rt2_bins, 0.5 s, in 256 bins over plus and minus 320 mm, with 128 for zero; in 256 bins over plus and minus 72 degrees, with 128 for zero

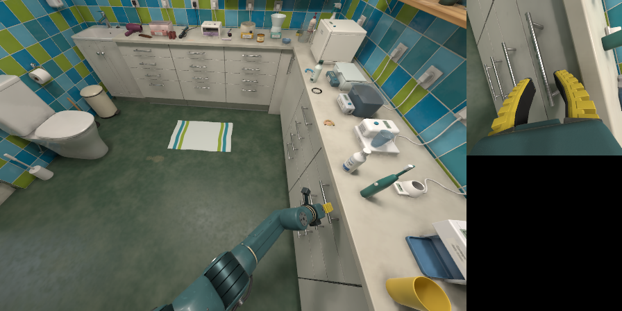R 676 88 785, 85 -4 -53, 49 -33 81, 37. Base. Head 64 54. Camera 232 66 1462, 26 53 -81, 90 -44 0

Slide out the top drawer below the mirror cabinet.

0 129 128 128 126 127 129 155 128 128 128 128 128
